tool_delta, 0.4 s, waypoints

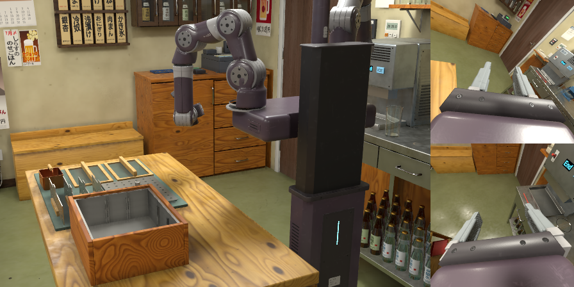R 536 285 2125, -17 50 85, 92 -24 32, 94. L -86 412 1896, 11 12 99, 92 -39 -5, 49. Base. Camera 1464, 0 28 96, 100 0 0

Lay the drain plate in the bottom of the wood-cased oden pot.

R500500500 L464425488535476465491 B500500500
